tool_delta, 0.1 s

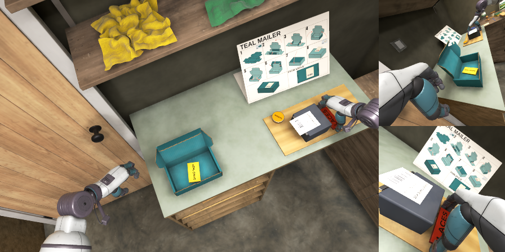R 454 1173 557, -1 100 1, -40 -2 92, 104, tips 21 -5 153, 30 119 154, 5 120 154. L -387 1024 258, 6 99 12, -50 14 -86, 45, tips 21 -25 153, 30 -91 154, 6 -91 154. Base. Camera 1200, -13 90 42, 99 15 0

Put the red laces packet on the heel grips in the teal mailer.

R500500501501500500483t500514502i499491501m500496501 L500500500500500500501t500500500i500500500m500501500 B500500500
